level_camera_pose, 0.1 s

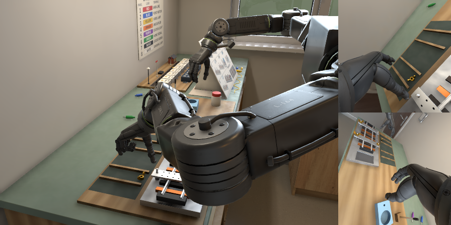R 120 342 1092, 0 100 0, -79 0 -62, 36, tips 13 15 105, 20 64 106, 5 64 105, -8 34 55, -18 33 50. L -84 421 668, 0 100 -1, 88 -1 -48, 81, tips 13 10 103, 20 -89 104, 5 -88 105, -9 -34 56, -18 -33 50. Base. Camera 514, 0 41 91, 100 0 0
R530585523500600500421500438036t500500500i500500500m500500500r500500500l500500500 L479605417500600499588499452081t500500500i500500500m500500500r500500500l500500500 B500500500

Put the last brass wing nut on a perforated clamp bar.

L479605417500600499588499452078t500495501i500505501m500506500
